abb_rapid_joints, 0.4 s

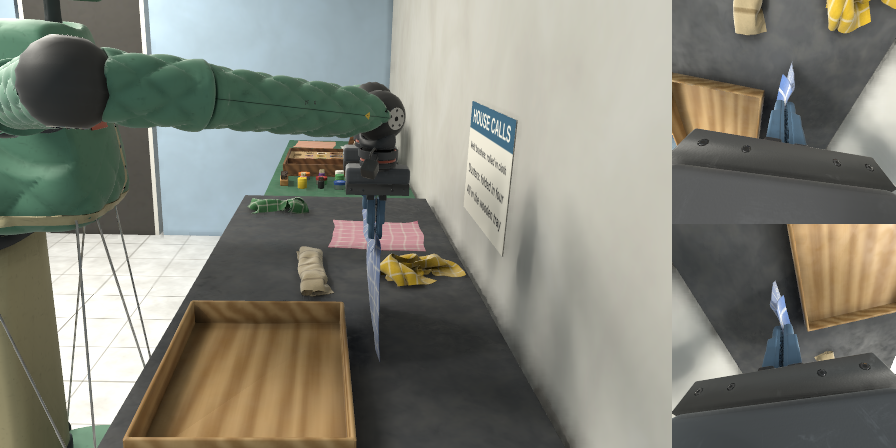R joints 107 59 -111 100 97 -82 -51, 792 -411 1099, 0 0 -100, -100 -1 0, 2. L joints 84 6 -80 81 82 -98 -15, 790 -213 1100, 0 0 -100, 100 1 0, 2. Torso joints 754. Base. Camera 720 -1458 1431, 0 96 -29, 100 0 2
T_ROB_R: MoveAbsJ [106.6,58.9,-110.8,99.8,96.8,-82.0,-51.3], vmax, fine, tool0;
T_ROB_R: g_MoveTo 2.4;
T_ROB_L: MoveAbsJ [83.7,5.7,-80.0,81.4,81.7,-97.8,-15.1], vmax, fine, tool0;
T_ROB_L: g_MoveTo 2.3;
Set_torso [754.3];
Set_base [0.0,0.0,0.0];

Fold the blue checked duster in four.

T_ROB_R: MoveAbsJ [107.0,59.1,-110.3,100.2,97.1,-82.8,-51.1], vmax, fine, tool0;
T_ROB_R: g_MoveTo 0.3;
T_ROB_L: MoveAbsJ [84.0,5.8,-79.6,81.9,82.1,-98.4,-14.8], vmax, fine, tool0;
T_ROB_L: g_MoveTo 0.5;
